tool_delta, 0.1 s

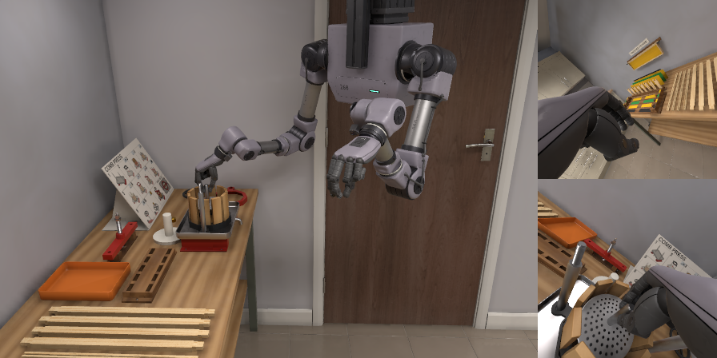R -253 630 1558, -5 100 -1, -100 -5 6, 6, tips 15 33 124, 21 56 126, 5 53 125, -12 43 56, -28 40 51. L 156 405 962, -18 95 -24, 72 29 63, 22, tips 15 -28 124, 22 -66 126, 5 -65 125, -11 -40 66, -27 -37 60. Base. Camera 815, -1 36 93, 100 3 0

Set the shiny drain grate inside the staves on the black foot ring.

R500499534500500500494t504528487i498480491m500491495r500500500l500499501 L500500500500500500499t500500500i500499500m500500500r500500500l500500500 B500500500
